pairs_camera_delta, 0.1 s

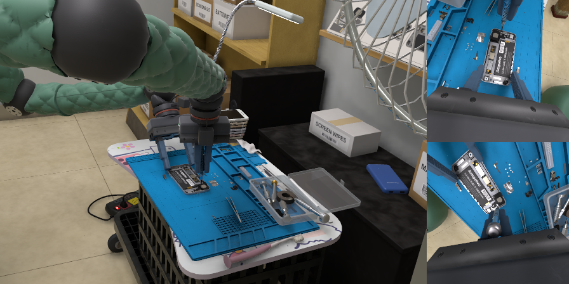R -26 58 1153, -6 90 43, 99 0 14, 10. L -87 53 1257, 25 94 -22, -89 14 -43, 57. Base. Camera 618, 6 -90 -43

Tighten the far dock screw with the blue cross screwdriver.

R: position x=+1 y=+2 z=+0 rotation rx=-1.2 ry=+17.1 rz=+8.2 grip=-9 | L: position x=+0 y=+2 z=+1 rotation rx=+0.3 ry=+0.0 rz=+0.0 grip=+1 | base forward=+0 left=+0 turn_left=+0.0
